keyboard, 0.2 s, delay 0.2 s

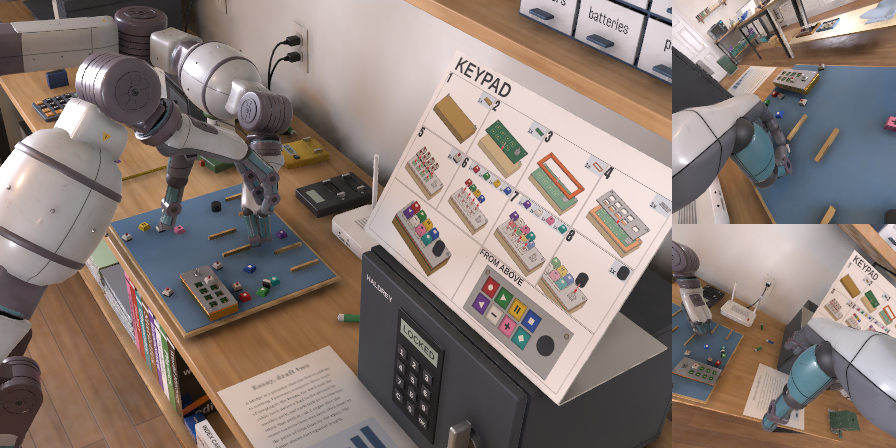R -163 678 1009, 0 100 0, 92 0 40, 119, tips 21 -14 152, 30 130 154, 6 130 155. L -142 986 1358, 0 100 0, -7 0 100, 0, tips 24 -46 133, 27 -71 136, 9 -55 92. Camera 1018, 1 57 82, 100 -1 0

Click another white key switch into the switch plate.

L> thumb 0 2 0 index 0 2 -1
